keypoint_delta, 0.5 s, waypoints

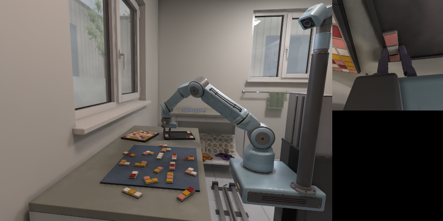R -3 360 1263, -4 100 -1, 100 4 5, 23. Base. Camera 386, 0 15 99, 100 -1 0

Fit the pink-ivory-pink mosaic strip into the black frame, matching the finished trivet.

R500500500484500499514501500 B500500500
